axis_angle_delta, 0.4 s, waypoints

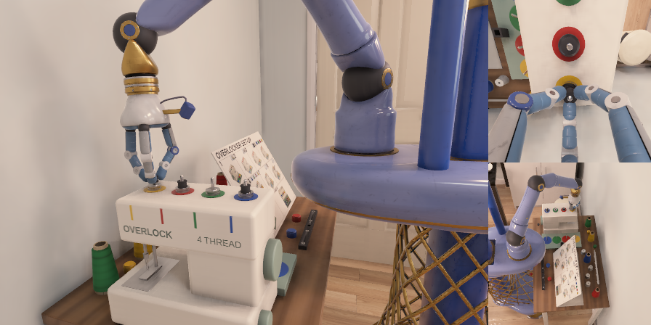R 442 335 270, -5 5 -100, 50 86 1, 12, tips 0 -14 146, 12 7 146, -12 7 146. Base. Camera 88 794 414, 33 -91 -23, -94 -33 -4

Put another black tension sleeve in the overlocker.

position: -0.1 0.0 -0.8; gripper: 0.0; thumb: 0.0 1.0 -0.5; index: -1.3 -0.8 -0.8; middle: 1.2 -0.7 -0.6
base: 0.0 0.0 0.0
